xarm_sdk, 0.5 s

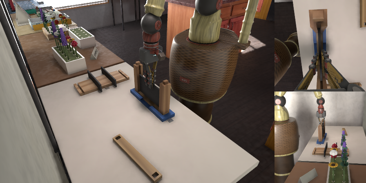R 444 -46 123, 1 0 -100, 96 -30 1, 7. Base. Camera 1081 458 628, -60 -57 -56, -66 75 -4
arm.set_servo_cartesian([444.1, -45.9, 122.9, 179.3, -0.3, 72.8])
arm.set_gripper_position(45)
base.move(0.0, 0.0, 0.0)

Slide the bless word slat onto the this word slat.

arm.set_servo_cartesian([443.8, -45.9, 122.9, 179.3, -0.4, 72.7])
arm.set_gripper_position(143)
